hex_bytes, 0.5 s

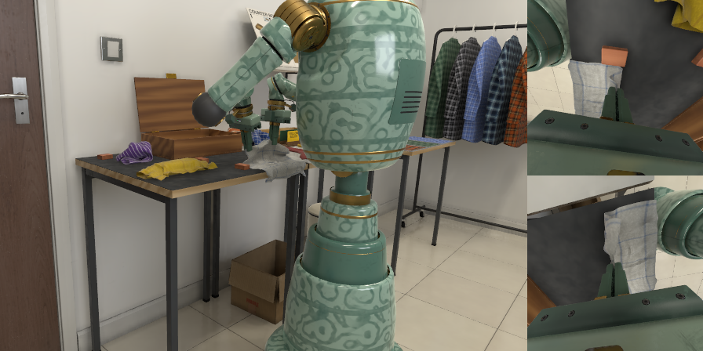R 45 214 1532, -4 100 -6, 76 -1 -65, 2. L -46 224 1430, 15 96 22, -75 -3 66, 2. Base. Camera 1094, 1 22 98, 100 -4 0

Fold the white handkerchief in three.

8037345F58477227F9F8E70A90157E766829812F98800800800
